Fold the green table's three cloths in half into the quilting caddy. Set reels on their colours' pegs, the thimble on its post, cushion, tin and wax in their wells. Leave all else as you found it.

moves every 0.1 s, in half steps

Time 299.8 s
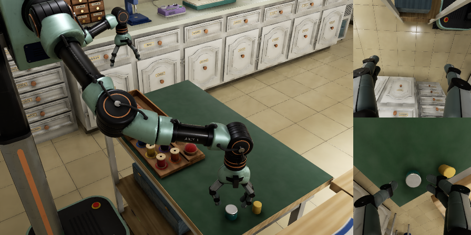C533 R537689423499600500600501499057t500462645i512536646m488537646e460608424 L429675654500600500416500446126t500575645i512426647m488426646e365635611

R500528496
R498530498500500498500
R498528498
R498516500
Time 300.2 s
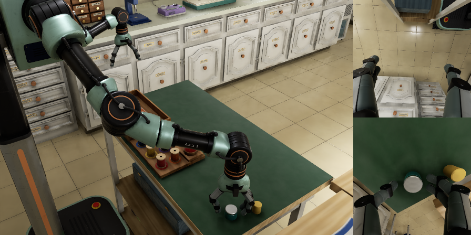C533 R537696422500600500600500500057t500462645i512536646m488537646e462612428 L429675654500600500416500446126t500575645i512426647m488426646e365635611

hold
hold
hold
Rt500505500i500495500m500495500
hold
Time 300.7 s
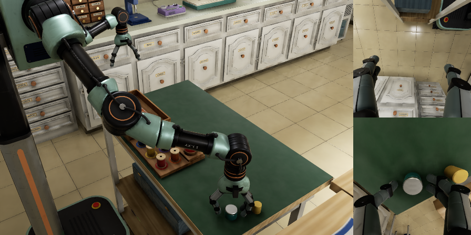C533 R537697422500600500600500500056t500463646i512536646m488536647e462612429 L429675654500600500416500446126t500575645i512426647m488426646e365635611

R498496498t500505500i500495500m500495500
Rt500505500i500495500m500495500
Rt500505500i500495500m500495500
Rt500505500i500495500m500495500
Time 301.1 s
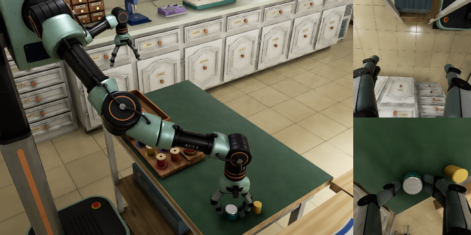C533 R537696422500600500600500500043t500469646i512530646m488530647e462612429 L429675654500600500416500446126t500575645i512426647m488426646e365635611

Rt500505500i500495500m500495500
Rt500505500i500495500m500495500
Rt500505500i500495500m500495500
Rt500505500i500495500m500495500
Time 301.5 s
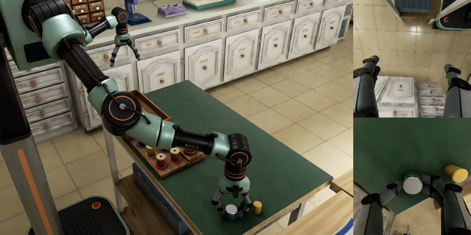C533 R537696422500600500600500500032t500475646i512524647m488524647e462612429 L429675654500600500416500446126t500575645i512426647m488426646e365635611

Rt500501500i500499500m500499500
Rt500505498i500497499m500497499
Rt500509497i500494498m500494498
Rt500512496i500492497m500492497
hold
